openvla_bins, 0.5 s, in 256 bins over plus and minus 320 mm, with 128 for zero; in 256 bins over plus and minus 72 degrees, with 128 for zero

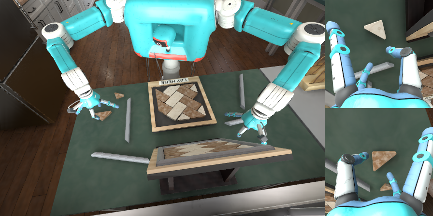R -315 15 719, 5 59 81, -16 -79 59, 62, tips 0 -37 123, 96 0 108, 0 37 123, -96 0 108. L 343 97 614, 1 61 79, -81 47 -35, 46, tips 0 30 123, 93 0 112, 0 -30 123, -96 0 109. Base. Camera 629, -5 -59 -81

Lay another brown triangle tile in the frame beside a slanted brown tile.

128 128 128 128 128 128 126 128 128 128 128 128 128 128 128 128 128 128 128 125 146 116 130 123 115 94 128 128 128 128 128 128 128 128 128 128 128 128 128 128 128
